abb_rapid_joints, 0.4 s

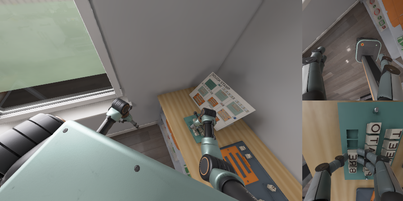R joints 23 -6 58 -6 -80 51, 535 -180 49, 2 1 -100, 67 -74 1, 17, tips 0 -17 145, 12 18 146, -12 17 146. L joints -17 17 122 17 -104 99, 322 291 154, 0 0 -100, 0 -100 0, 126, tips 0 75 145, 12 -74 147, -12 -74 147. Torso joints 892. Base. Camera 120 29 844, 54 23 -81, 39 -92 0
T_ROB_R: MoveAbsJ [23.1,-6.3,58.2,-5.6,-80.4,51.4], vmax, fine, tool0;
T_ROB_R: g_MoveTo 17.3;
T_ROB_R: Set_thumb [0.0,-17.1,145.0];
T_ROB_R: Set_index [11.5,17.6,146.4];
T_ROB_R: Set_middle [-11.5,17.1,146.2];
T_ROB_L: MoveAbsJ [-16.9,17.4,122.3,17.2,-104.1,99.5], vmax, fine, tool0;
T_ROB_L: g_MoveTo 126.1;
T_ROB_L: Set_thumb [0.0,75.1,145.5];
T_ROB_L: Set_index [11.5,-74.1,146.5];
T_ROB_L: Set_middle [-11.5,-74.1,146.5];
Set_torso [892.1];
Set_base [0.0,0.0,0.0];

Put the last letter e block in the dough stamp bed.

T_ROB_R: MoveAbsJ [23.6,-6.2,56.1,-5.5,-78.7,51.6], vmax, fine, tool0;
T_ROB_R: g_MoveTo 2.5;
T_ROB_R: Set_thumb [0.0,-9.4,142.0];
T_ROB_R: Set_index [11.5,11.5,144.4];
T_ROB_R: Set_middle [-11.5,11.1,144.3];
Set_base [0.1,0.1,0.0];
